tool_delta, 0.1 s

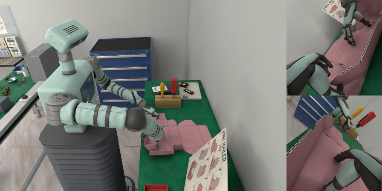R 46 903 869, 2 100 3, 32 -3 95, 81, tips 13 -11 103, 17 89 104, 4 90 105. L 18 880 1047, 24 96 -10, -88 26 39, 31, tips 13 -9 91, 13 -70 92, 6 -36 62. Base. Camera 1745, -3 55 84, 100 6 0

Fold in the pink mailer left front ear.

R501499510504501500500t501502501i500500500m501500502 L506488500496505517501t500500500i500499500m500499499 B500500500
